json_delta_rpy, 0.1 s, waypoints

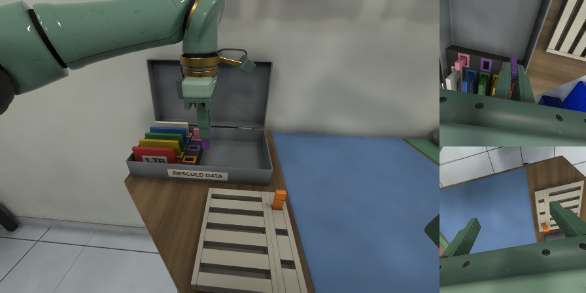R 377 -165 231, 0 0 -100, 0 100 0, 110. L 662 76 118, 0 -1 -100, -100 -1 0, 8. Base. Head 6 34. Camera 317 9 317, 82 8 -56, 10 -100 0

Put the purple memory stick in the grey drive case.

{"right": {"position": {"x": -0.3, "y": -0.1, "z": 0.0}}, "left": {"position": {"x": 27.5, "y": 16.4, "z": 0.1}, "rotation": {"roll": 1.1, "pitch": -0.1, "yaw": 0.1}, "grip": 0.00}, "base": {"forward": -0.1, "left": -0.2, "turn_left": 0.0}, "head": {"pan": 0.1, "tilt": 0.0}}
